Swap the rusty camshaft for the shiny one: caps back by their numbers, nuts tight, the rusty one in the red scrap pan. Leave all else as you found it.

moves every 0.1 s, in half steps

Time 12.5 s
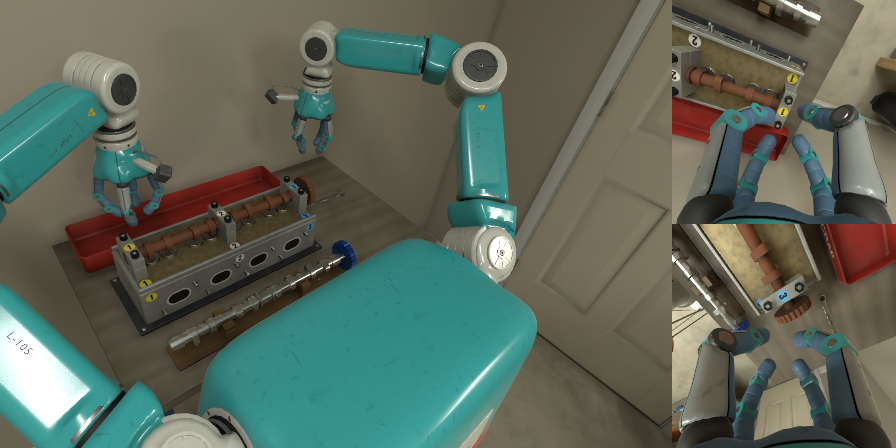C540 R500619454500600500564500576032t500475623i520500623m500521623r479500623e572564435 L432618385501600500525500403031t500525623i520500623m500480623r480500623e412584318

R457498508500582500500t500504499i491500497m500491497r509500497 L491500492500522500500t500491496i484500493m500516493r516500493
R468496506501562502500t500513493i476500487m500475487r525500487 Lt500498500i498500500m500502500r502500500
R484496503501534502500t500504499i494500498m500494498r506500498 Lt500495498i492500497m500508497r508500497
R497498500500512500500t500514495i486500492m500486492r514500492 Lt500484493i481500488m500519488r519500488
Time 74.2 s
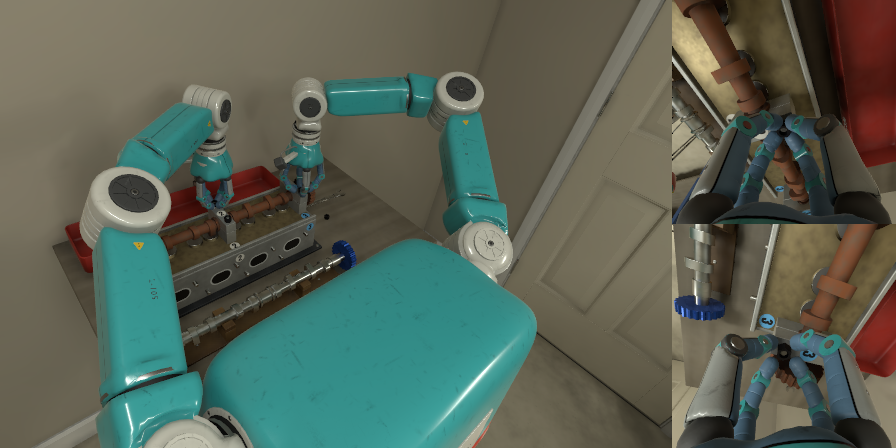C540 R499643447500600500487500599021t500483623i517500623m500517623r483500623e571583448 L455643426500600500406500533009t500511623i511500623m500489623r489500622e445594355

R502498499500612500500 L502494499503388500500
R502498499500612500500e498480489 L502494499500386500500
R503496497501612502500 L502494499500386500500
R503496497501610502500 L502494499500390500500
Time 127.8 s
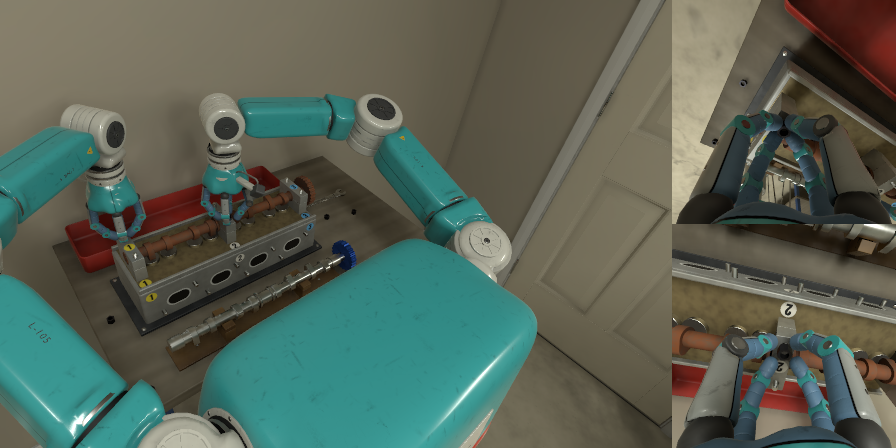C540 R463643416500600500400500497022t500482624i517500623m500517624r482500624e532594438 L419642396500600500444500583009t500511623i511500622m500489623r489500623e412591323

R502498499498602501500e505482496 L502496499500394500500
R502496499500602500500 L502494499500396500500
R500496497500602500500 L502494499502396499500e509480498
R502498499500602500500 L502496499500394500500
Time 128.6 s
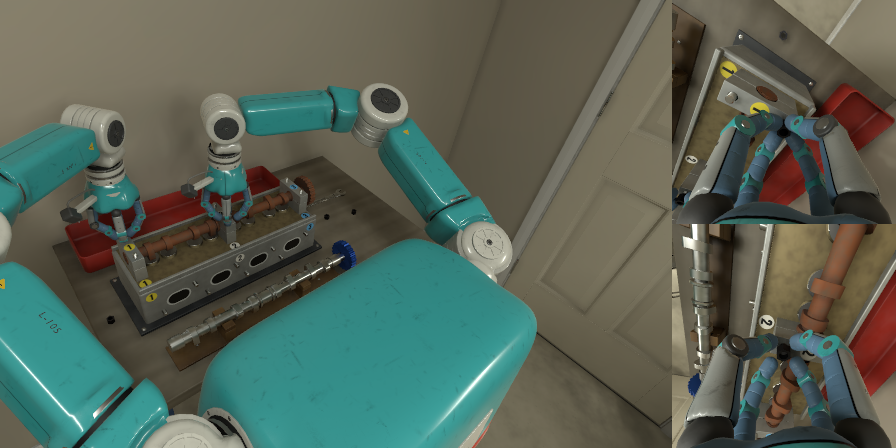C540 R463643416500600500491500600022t500482624i517500623m500517624r482500624e533587436 L419642396500600500417500444009t500511623i511500622m500489623r489500623e415584323

R502496499500604500500 L502494499500424500500
R500496497500596500500 L500494500500452500500
R502498499500560500500 L502494499500478500500
L502496499
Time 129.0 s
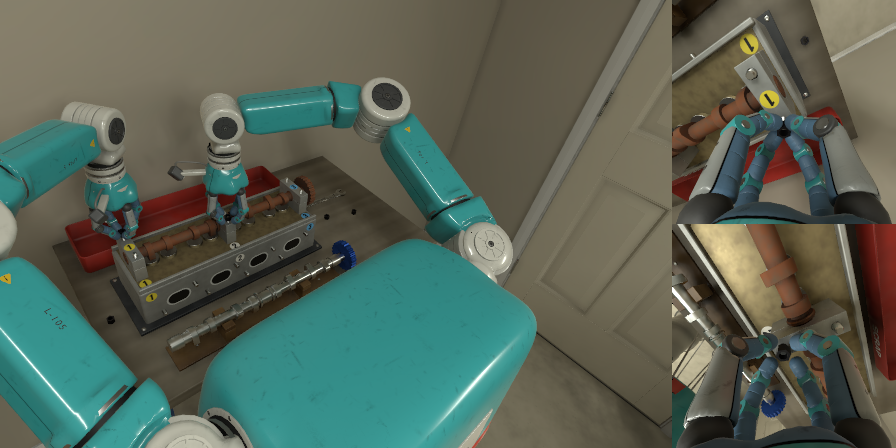C540 R463643416500600500552500585022t500482624i517500623m500517624r482500624e533585434 L419641396500600500445500416009t500511623i511500622m500489623r489500623e416583323

hold
L502498499500500500500
hold
Rt500506500i495500500m500495500r506500500 L502492499
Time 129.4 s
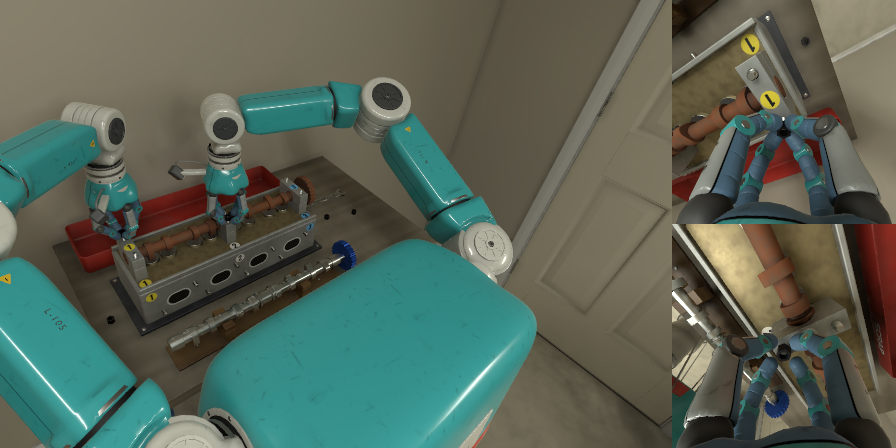C540 R463643416500600500553500585021t500483624i517500623m500517624r482500624e533585434 L419642396500600500445500416009t500511623i511500622m500489623r489500623e416583323

Rm500494500 L499474498
R502498499501496502500t500507499i494500499m500494499r507500499 L494456500500504500500
R502498499501494502500t500505499i494500499m500493499r507500499 L492462499500528500500
R502498499500492500500t500501499i495500500m500498499r507500499 L489480499500554500500
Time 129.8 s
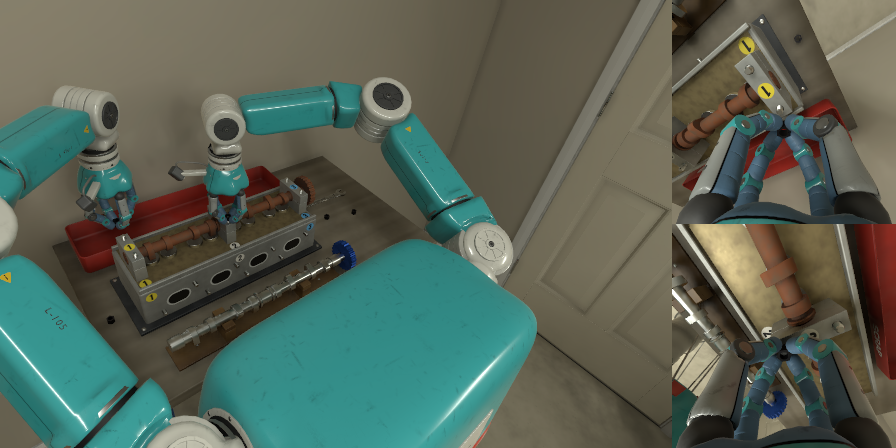C540 R463643416499600500551500586012t500488624i512500624m500513624r488500624e533585434 L418635396500600500434500425009t500511623i511500622m500489623r489500623e417581323

R502498499500480500500t500504498i496500498m500494497r504500498 L486496499500570500500
R502498499500460500500t500509495i491500494m500489494r510500494e498502501 L483500499500576500500
R502498499500432500500t500512494i486500491m500484491r515500491 L483502499500578500500
R500496500500408500500t500512494i485500491m500484491r515500491 L480502499500580500500
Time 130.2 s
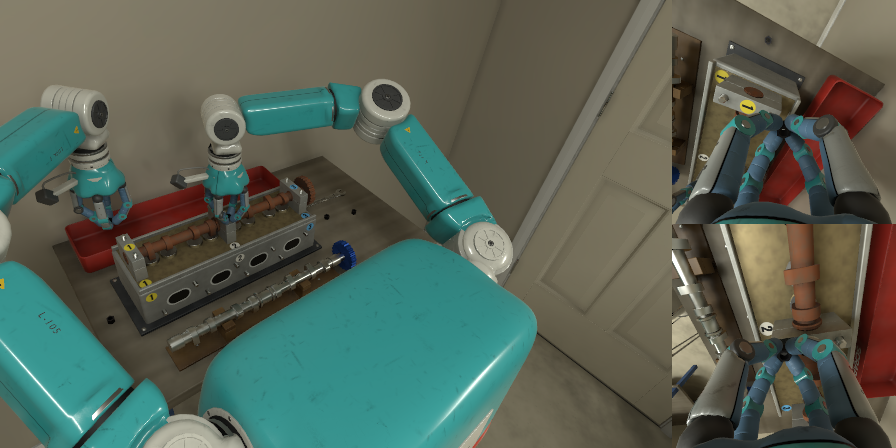C540 R463643416499600500515500599010t500489623i511500623m500512623r489500623e533586435 L414636396500600500404500472009t500511623i511500622m500489623r489500623e415585323

R500496500500398500500 L479504500498580501500
R500496500500396500500e498516507 L479506500500580503500
R502496499500394500500 L482508500500580500500
R502496499500394500500 L480512499500580500500
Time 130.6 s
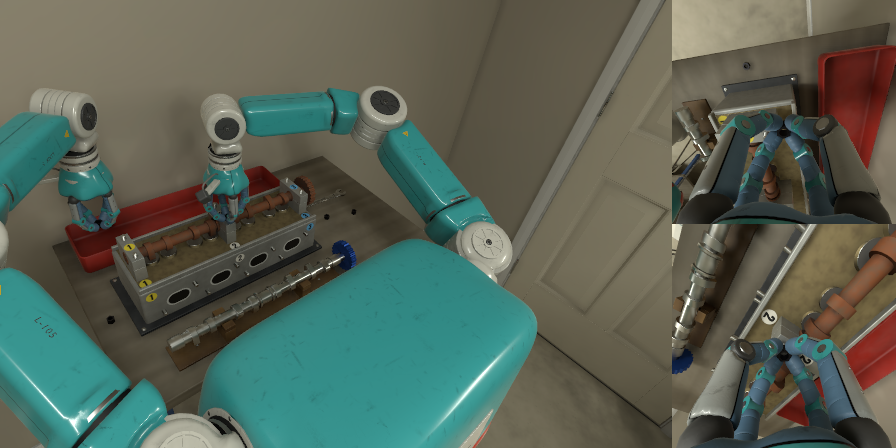C540 R463643416500600499441500581009t500489623i511500623m500511623r489500623e533590437 L409638396500600500405500530009t500511623i511500622m500489623r489500623e413589324

R502496499500394500500e495514504 L482516500500580500500
R502496499500394500500 L480518499500580500500e494514502
R500496497500394500500 L480518499500580500500
R502496499500396500500 L480516501501580502500
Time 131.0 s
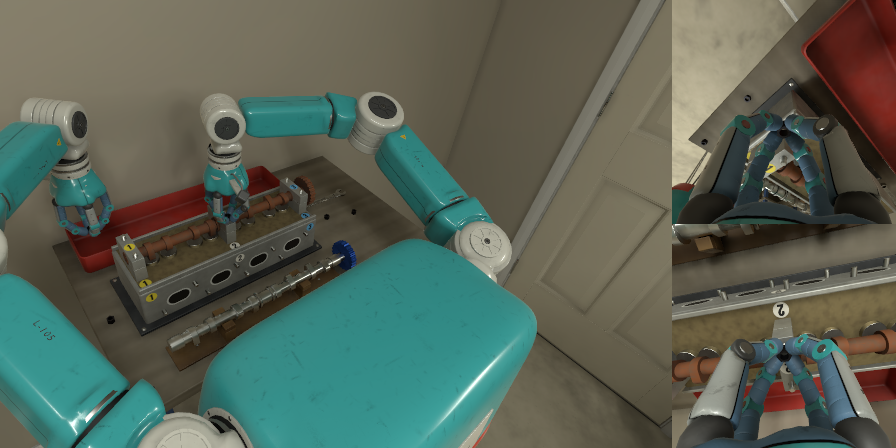C540 R463643416500600499401500515009t500489623i511500623m500511623r489500623e532593438 L405642397500600500438500578009t500511623i511500622m500489623r489500623e412592324

R502496499502396499500 L479518500500580500500
R502496499502394499500e496510501 L480516499500580500500
R502496499500394500500 L483518499498580501500
R502496499500394500500 L484520500501578502500
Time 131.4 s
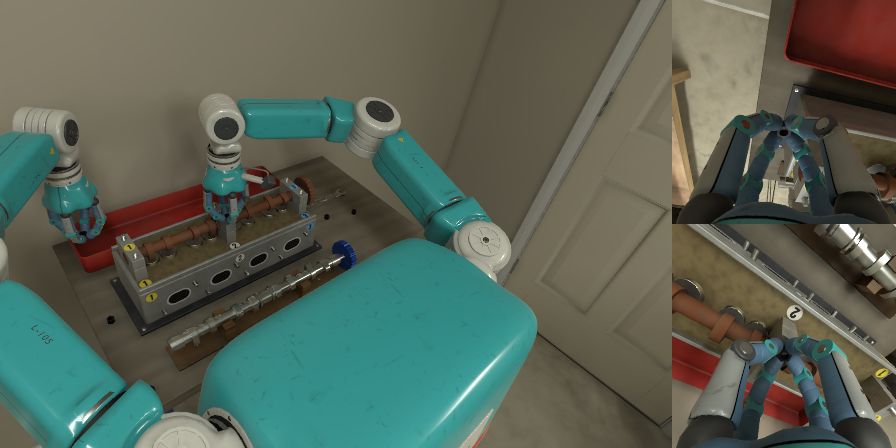C540 R463643416500600500419500441009t500489623i511500623m500512623r489500623e531596439 L400647397500600500493500600009t500511623i511500622m500489623r489500623e410597325

R502496499500394500500 L484538500500566500500
R502496499500394500500e500510503 L486556499500550500500
R502496499500394500500 L492574499500538500500
R502496499500396500500 L493582498500528500500
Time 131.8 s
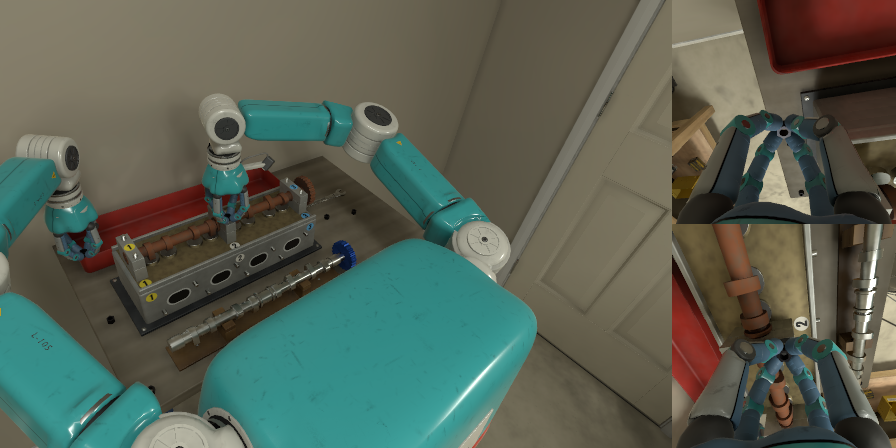C540 R463643416500600500484500401009t500489623i511500623m500511623r489500623e531599439 L397660397501600500528500596009t500511623i511500622m500489623r489500623e408604325

R502496499500396500500e498508501 L494586500501520502500
R502496499500394500500 L497582500501516502500
R502496499502394499500 L499568498
R502496499502394499500 L502550499500502500500
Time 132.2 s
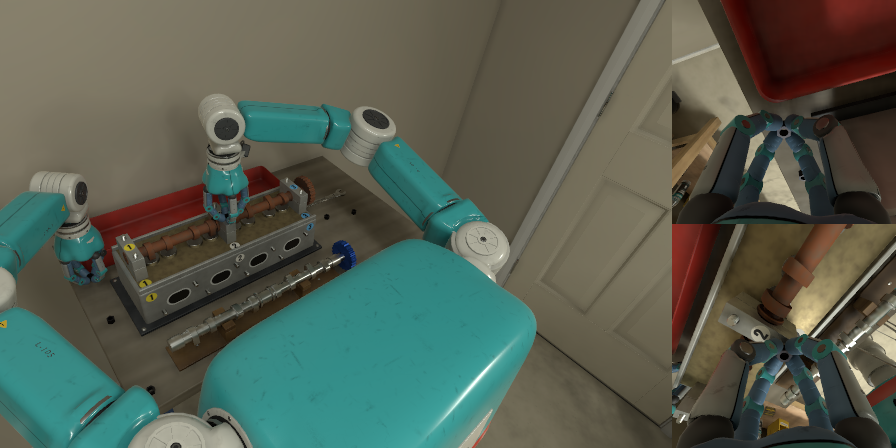C540 R463643416500600500558500419009t500489623i511500623m500512623r489500623e530602440 L397677397500600500537500593009t500511623i511500622m500489623r489500623e407613326

R502496499500394500500e498508501 L502532499
R502496499500400500500 L502520499
R502494499500424500500 L502508499
R502494499500452500500
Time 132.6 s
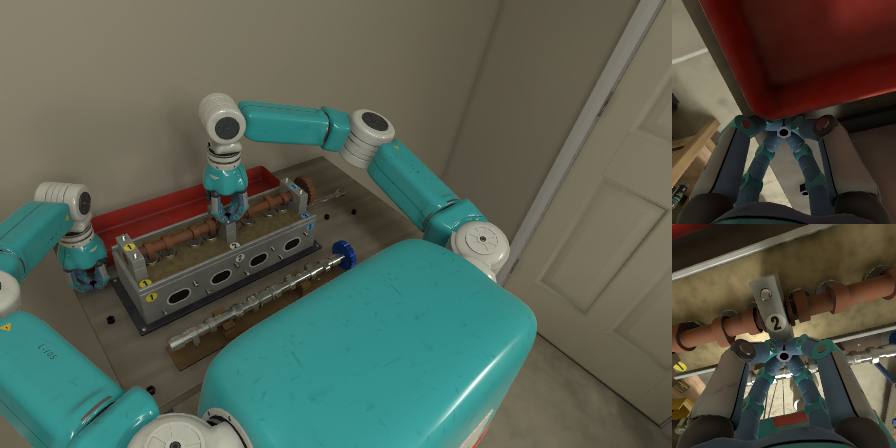C540 R463642416500600500595500469009t500489623i511500623m500511623r489500623e529603440 L397681397500600500537500593009t500511623i511500622m500489623r489500623e407616326

R502494499500476500500
hold
hold
R503474500t500510495i487500493m501486493r513500493 Lt500492496i490501495m500510495r511501495
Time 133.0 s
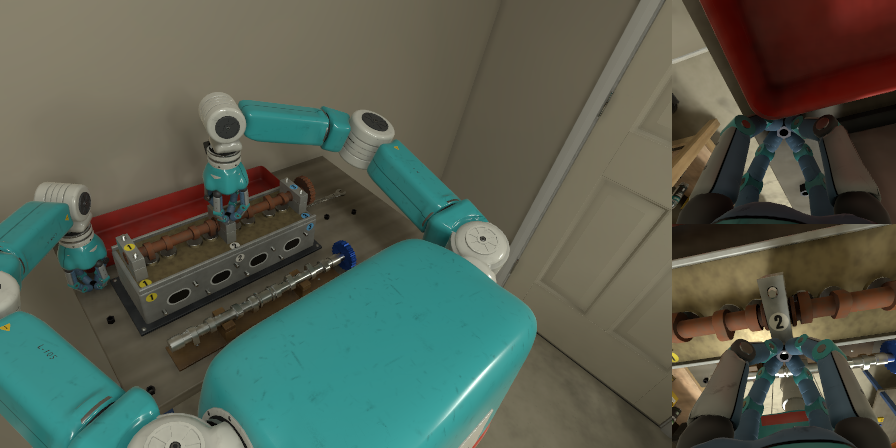C540 R463642416500600500597500476009t500489623i511500623m500511623r489500623e529603440 L397681397500600500537500593009t500511623i511500622m500489623r489500623e407616326

R508454503500504500500t500508496i489500494m501488494r511500494e507470496 L502496499t500497498i497500498m500504498r504500498
R519458510500524500500i490500495m501490495r510500495e524456503 L502494499t500501500i501500500m500499500r499500500
R534476518500546500500t500507496i491500495m501490495r509500495e536462514 L500488500t500502500i502500500m500498500r498500500
R546490526500564500500i492500496m501491496r508500496e548480525 L500462500t500503500i503500500m500497500r497500500
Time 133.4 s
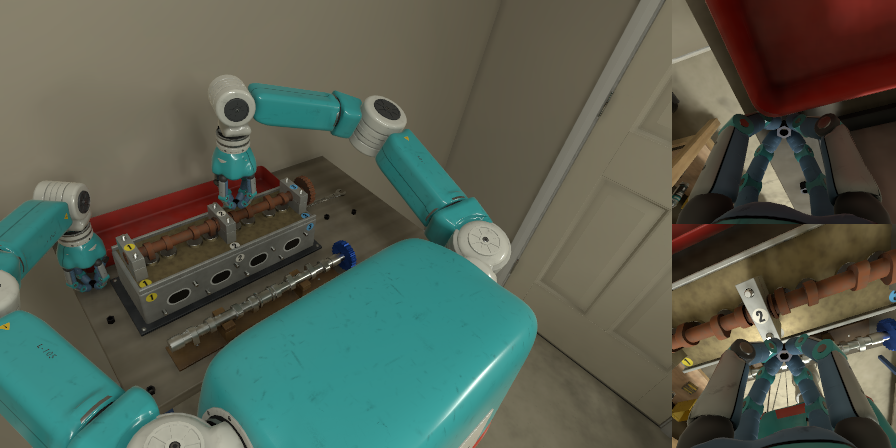C540 R468635419500600500589500454010t500489623i512500623m500512623r489500623e534596441 L396680397500600500536500593013t500513623i513500623m500487623r487500623e407615326

R554498532500572500500t500506497m501492496e553494531 L502432499t500504500i504500500m500496500r496500500
R557500535500576500500i492500496m501492496r507500496e559496531 L503402497t500512500i512500500m500488500r488500500
R557500535500578500500m501492496e562494529 L504380499t500519500i520500500m500481500r481500500
R558500534500578500500i493500496m501492496e561492524 L506372498500496500500t500525500i526500500m500474500r474500500
